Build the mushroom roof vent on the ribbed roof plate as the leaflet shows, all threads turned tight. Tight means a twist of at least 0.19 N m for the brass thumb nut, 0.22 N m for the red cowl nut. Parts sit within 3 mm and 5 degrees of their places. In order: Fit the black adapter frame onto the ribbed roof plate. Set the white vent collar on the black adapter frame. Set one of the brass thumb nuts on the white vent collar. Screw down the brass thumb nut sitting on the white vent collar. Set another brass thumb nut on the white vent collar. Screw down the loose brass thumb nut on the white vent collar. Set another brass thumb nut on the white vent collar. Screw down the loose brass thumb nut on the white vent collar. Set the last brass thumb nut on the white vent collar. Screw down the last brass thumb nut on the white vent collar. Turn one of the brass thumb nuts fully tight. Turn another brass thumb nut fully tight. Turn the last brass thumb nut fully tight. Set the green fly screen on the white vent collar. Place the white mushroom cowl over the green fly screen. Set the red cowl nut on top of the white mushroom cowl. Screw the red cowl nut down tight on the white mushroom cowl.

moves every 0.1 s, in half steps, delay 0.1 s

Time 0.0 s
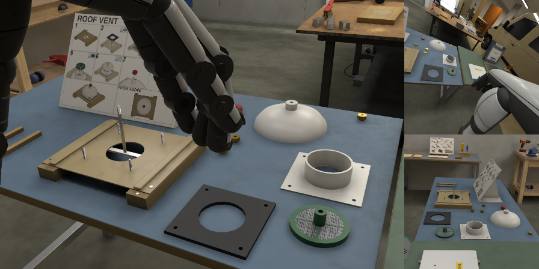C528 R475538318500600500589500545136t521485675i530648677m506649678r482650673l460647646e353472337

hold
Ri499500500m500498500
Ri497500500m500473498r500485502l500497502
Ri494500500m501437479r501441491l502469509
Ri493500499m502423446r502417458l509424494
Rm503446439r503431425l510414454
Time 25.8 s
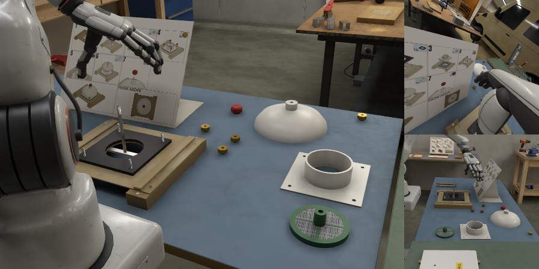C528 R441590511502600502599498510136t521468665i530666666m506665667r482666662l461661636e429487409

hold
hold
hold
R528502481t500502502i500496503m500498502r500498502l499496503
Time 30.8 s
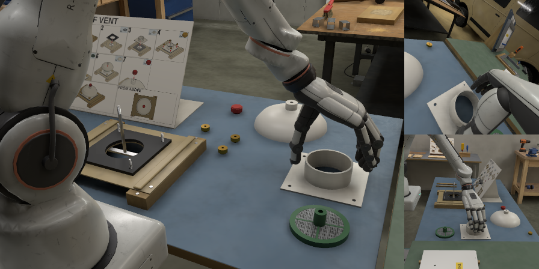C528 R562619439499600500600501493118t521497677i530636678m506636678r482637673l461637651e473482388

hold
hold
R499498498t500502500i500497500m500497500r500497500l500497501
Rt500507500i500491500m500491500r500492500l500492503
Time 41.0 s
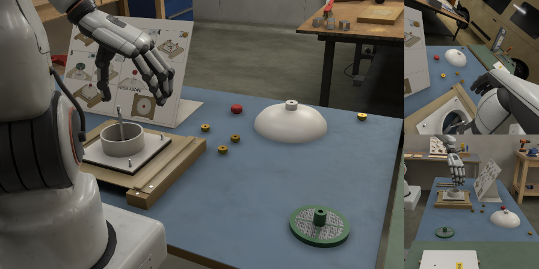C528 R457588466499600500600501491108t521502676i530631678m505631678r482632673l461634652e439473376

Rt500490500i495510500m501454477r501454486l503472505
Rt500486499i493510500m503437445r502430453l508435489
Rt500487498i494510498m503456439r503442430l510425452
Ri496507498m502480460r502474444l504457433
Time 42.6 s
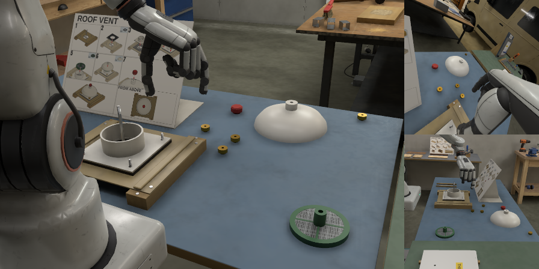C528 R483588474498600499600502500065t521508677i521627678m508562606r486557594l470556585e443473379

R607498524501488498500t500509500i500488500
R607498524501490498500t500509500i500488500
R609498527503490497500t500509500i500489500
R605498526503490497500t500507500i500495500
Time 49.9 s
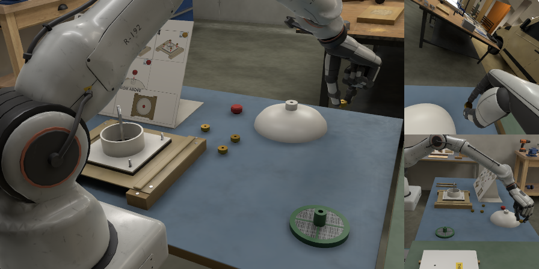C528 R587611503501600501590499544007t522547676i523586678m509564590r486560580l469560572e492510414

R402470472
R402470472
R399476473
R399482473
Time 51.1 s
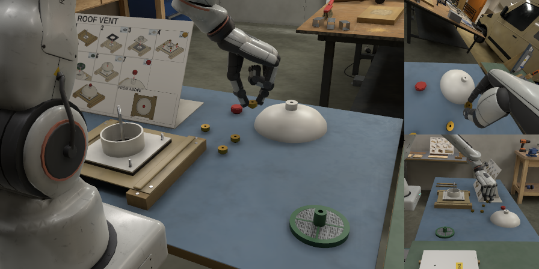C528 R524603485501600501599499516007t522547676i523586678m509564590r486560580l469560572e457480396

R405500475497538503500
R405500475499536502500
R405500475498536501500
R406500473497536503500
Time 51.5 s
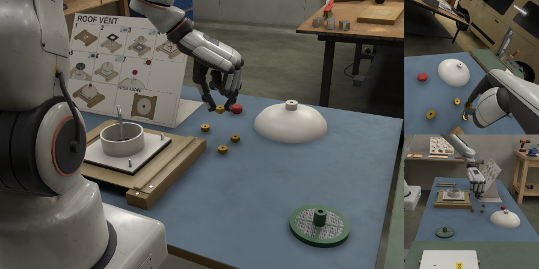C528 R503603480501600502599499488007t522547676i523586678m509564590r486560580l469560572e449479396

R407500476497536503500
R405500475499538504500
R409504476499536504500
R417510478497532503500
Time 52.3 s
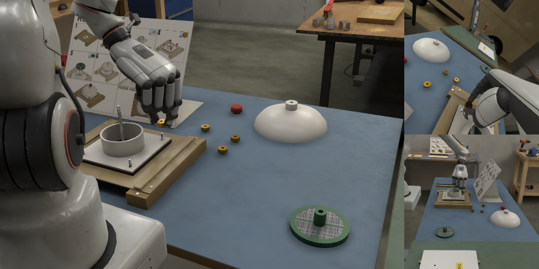C528 R470607470501600501584499446007t522547676i523586678m509564590r486560580l469560572e440481401

hold
hold
hold
hold
hold
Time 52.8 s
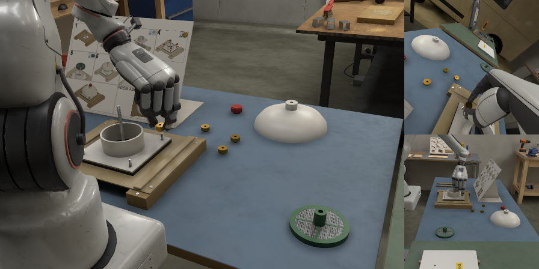C528 R469608470500600500584500446007t522547676i523586678m509564590r486560580l469560572e440481402

R504500499
hold
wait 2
R501498496
R503500497502500501500
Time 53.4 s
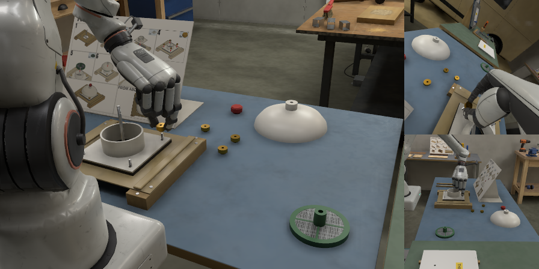C528 R470608470500600500584500446007t522547676i523586678m509564590r486560580l469560572e440482402

R502504499503500503500
R502506499
R502506499
R501506498
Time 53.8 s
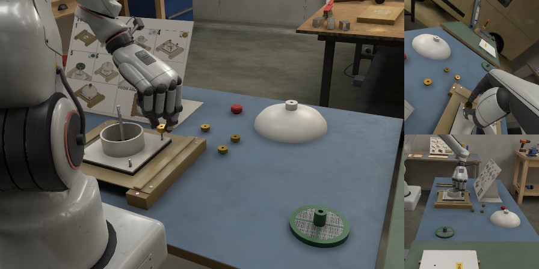C528 R470609470499600501584502446007t522547676i523586678m509564590r486560580l469560572e441481402

R501508498
R501508498
R501508498
R501508498
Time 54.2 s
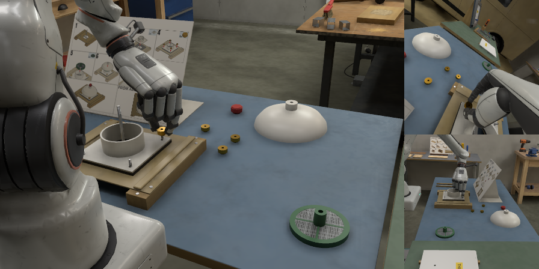C528 R470611471499600501584502446007t522546676i523586678m509564590r486560580l469560572e441482403

R501508498
R501508498
R501508498
R501508496
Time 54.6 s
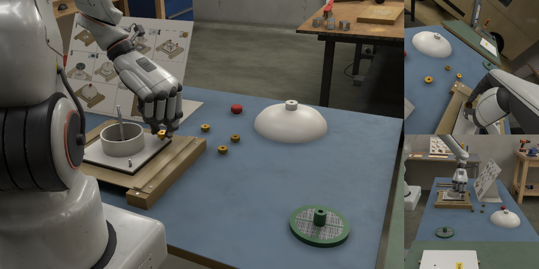C528 R470614471499600501584502446007t522546677i523585678m509564590r486560580l469560572e441483404

R501498498
hold
hold
hold
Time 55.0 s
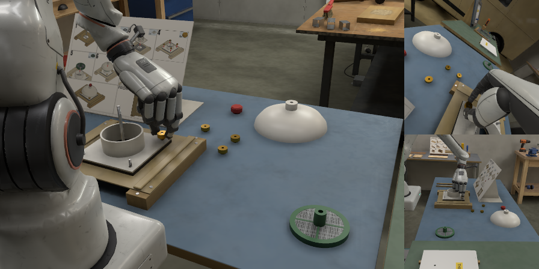C528 R470614471499600501584502446007t522546676i523585678m509564590r486560580l469560572e441483405

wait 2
Rt501514496i502486496
Rt501505498i501495498m500500502r500499502l500500501
Rt500495500i500505500m500500503r500499503l500499502
Rt498495500i502505500m500499504r500499504l501499503
Rt492498500i508502500m500499504l501499503
R501498496t486504500i513497500m500500503r500500503
Rt484508500i514492500m500500503l500500502
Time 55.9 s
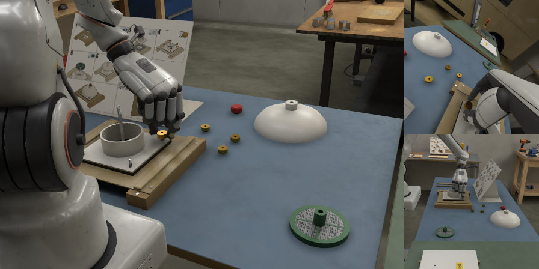C528 R470614471499600501584502446013t519542676i526590678m509563594r486559583l469559575e441483405

Rt490509500i509492500r500500502
Rt500510500i501491499m500500502
Rt508512499i495488497r500499502l501500501
Rt511512498i493487496m500500501
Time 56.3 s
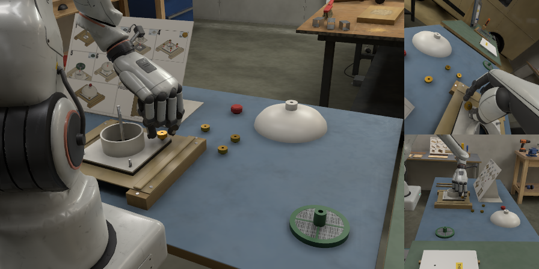C528 R470614470499600501584502446000t504552677i539580678m509563597r486559586l469559577e441483404

Rt512508499i495491497m500500501
Ri495492497l500499501
Rt513507499i495492497
Rt514508497i494492496m500500501r500500501
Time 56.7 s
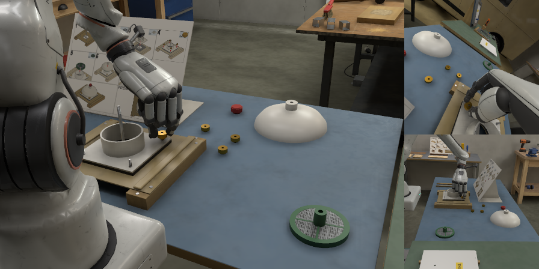C528 R470614470499600501584502446000t507552677i536579678m509563598r486558587l469558578e441483404

Rt514509497i493491496
Rt515511496i493490495
Rt514513496i494489496
Rt513514496i496488496
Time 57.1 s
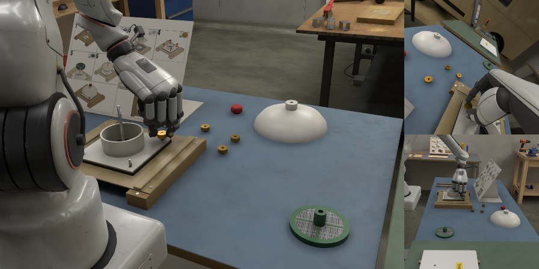C528 R470614470499600501584502446005t513547677i528584679m509563599r486558588l469558579e441483404

hold
Rt505500500i498501500
Rt502497499i499504500
Rt501496499
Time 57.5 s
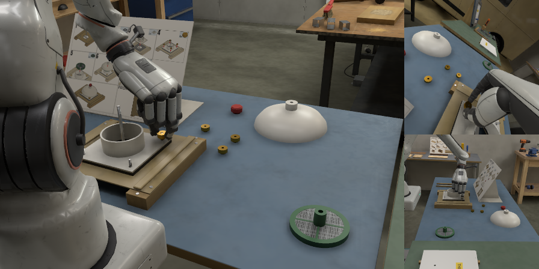C528 R470614470499600501584502446008t522545677i522586679m509563599r486558588l469558579e441483404

Rt495498499i505502499
Rt488502500i512499500
Rt483507500i516495500
Rt486509500i513493500
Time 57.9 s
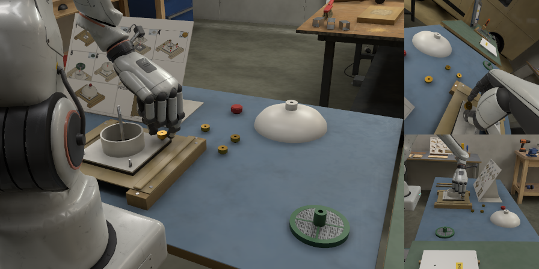C528 R470614470499600501584502446012t517542676i528589678m509563599r486558588l469558579e441483405

Rt495510500i505491499
Rt505511499i497489498
Rt510513498i493487496
Rt512508499i494491497
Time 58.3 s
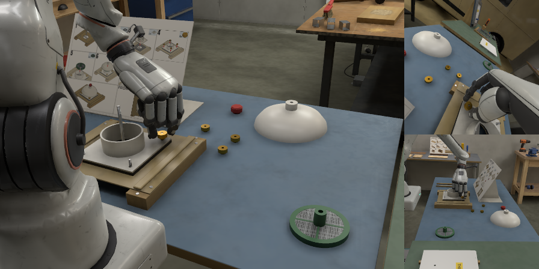C528 R470614470499600501584502446000t505553677i539579678m509563599r486558588l469558579e441483404

R502500499i495492497l501500501
Rt512508499i495492497
Rt512509498i494492497
Rt514510497i494492496
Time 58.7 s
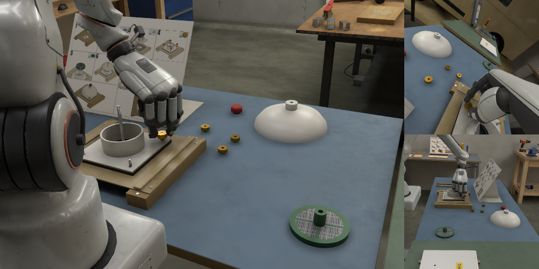C528 R470614470499600501584502446000t508551677i535580678m509563599r486558588l469557579e441483405

Rt514511496i494491496
Rt514512496i494490496
Rt513514496i495488496
hold
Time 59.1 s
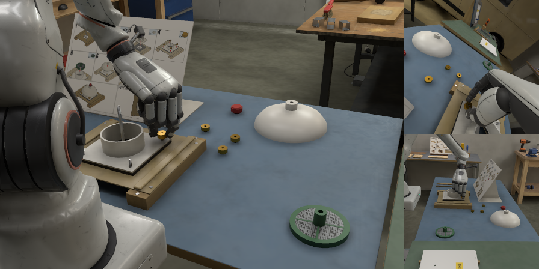C528 R470614470499600501584502446005t516547677i527584678m509563599r486558588l470557580e441483405

Rt505501499i497501500
Rt504498499i499504500
Rt503497499i499505500
Rt498497500i502504500
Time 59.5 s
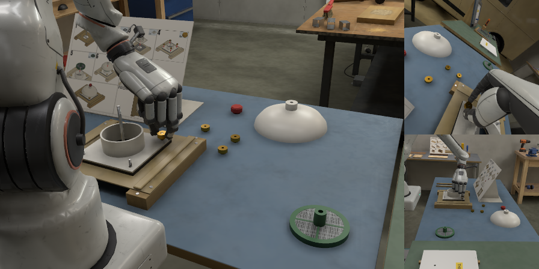C528 R470614471499600501584502446009t522544677i522586679m509563599r486558588l470557580e441483405

Rt490500500i509501500
Rt484505500i515496500
Rt484509500i515492500
Rt491509499i508491499
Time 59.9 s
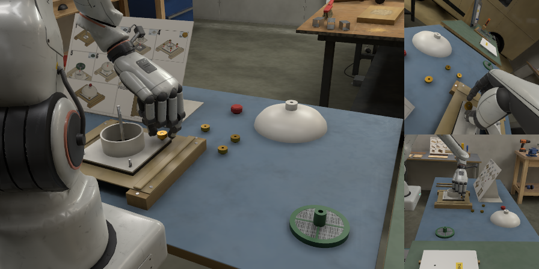C528 R470614471499600501584502446011t513544677i532588679m509563599r486558588l470557580e441483405

Rt501510499i500490498
Rt508512499i494488497
Rt511513498i494488496
Rt512508499i495492497
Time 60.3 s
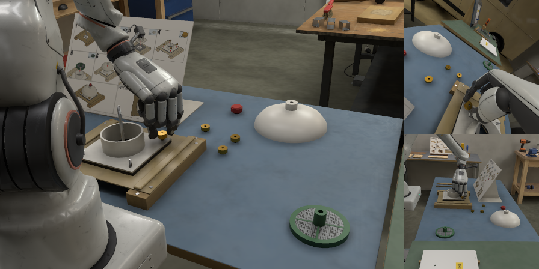C528 R470614471499600501584502446000t506553677i537578678m509563599r486558588l470557580e441483405

Ri495492497
Rt513508498i494492496
Rt514509497i494492496
Rt515510497i493491496
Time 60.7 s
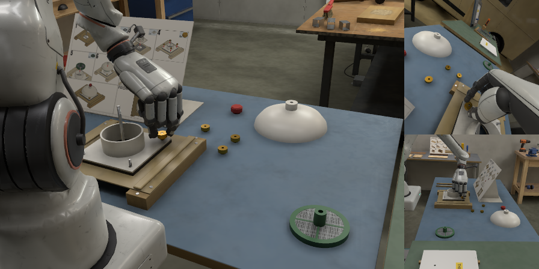C528 R470614471499600501584502446000t508551677i534580678m509563599r486558588l470557580e441483405

Rt515511496i493490496
Rt514513496i494489496
Rt513515496
Ri499487496
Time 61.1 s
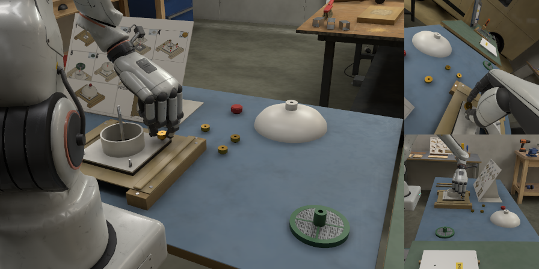C528 R470614470499600501584502446007t518545677i525585679m509563599r486558588l470557580e441483405

Rt502500499i498502500
Rt501497499i498505500
Rt499497500i500505500
Rt493499500i506503500
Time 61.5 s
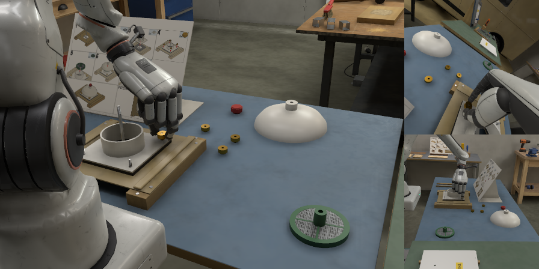C528 R470614470499600501584502446010t523544677i522587679m509563599r486558588l470557580e441483405

Rt486503500i513498500
Rt483507500i516493500
Rt488509500i512491500
Rt497510500i503491499
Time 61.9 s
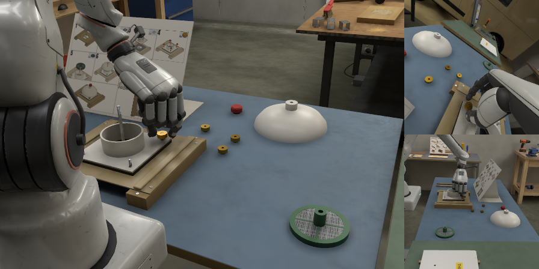C528 R470614471499600501584502446008t509545677i535587679m509563599r486558588l470557580e441483405

Rt507512499i496489497
Rt511513498i493487496
Rt512508499i495492498
Ri495492497
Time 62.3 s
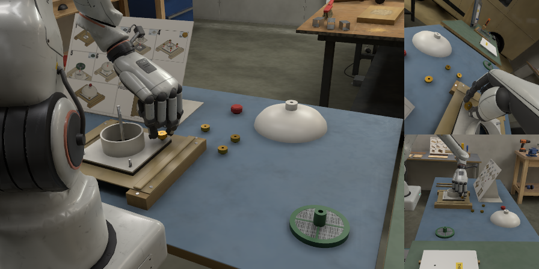C528 R470614471499600501584502446000t506553677i537578678m509563599r486558588l470557580e441483405

Rt513508498i495492496
Rt513509497i494492496
Rt514510497i494492496
Rt514511496i493491496
